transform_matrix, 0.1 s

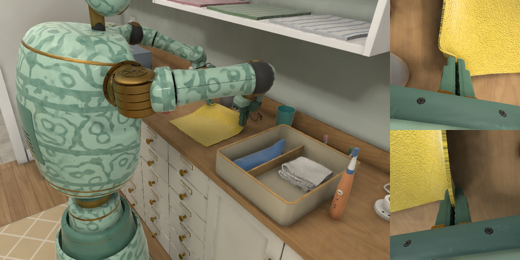R 583 -117 43, 0 14 -99, 100 -1 0, 3. L 586 100 47, 0 -51 -86, -97 20 -12, 3. Base. Camera -200 -855 600, 52 70 -49, 81 -58 3
right matrix: 0.009 1.000 0.001 0.583 0.990 -0.009 0.142 -0.117 0.142 0.000 -0.990 0.043; gripper: 0.003
left matrix: -0.239 -0.971 0.000 0.586 -0.834 0.205 -0.512 0.100 0.497 -0.122 -0.859 0.047; gripper: 0.003
base: 0.000 0.000 0.000

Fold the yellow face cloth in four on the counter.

right matrix: 0.008 1.000 0.004 0.583 0.990 -0.009 0.142 -0.117 0.142 0.003 -0.990 0.043
left matrix: -0.240 -0.971 0.003 0.587 -0.835 0.205 -0.510 0.100 0.494 -0.125 -0.860 0.046
